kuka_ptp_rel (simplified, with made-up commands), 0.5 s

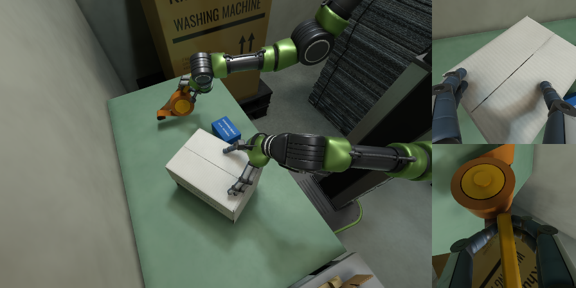R joints 16 20 69 -26 -89 26, 604 -505 981, 39 -72 -57, 67 -20 71, 16, tips 0 -15 145, 12 18 147, -12 18 146. L joints -26 5 90 37 -55 75, 591 -56 1010, 67 -12 -73, -23 -97 -5, 125, tips 0 72 146, 12 -71 147, -12 -70 147. Torso joints 808. Base. Camera 700 182 1553, -16 -53 -84, -93 36 -5

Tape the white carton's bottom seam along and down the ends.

R: PTP_REL {A1 -1.41, A2 -5.83, A3 12.74, A4 -5.39, A5 14.03, A6 -37.70}
R: GRIP(0.6)
L: PTP_REL {A1 0.03, A2 0.05, A3 -0.08, A4 0.04, A5 0.00, A6 -0.04}
L: GRIP(110.7)
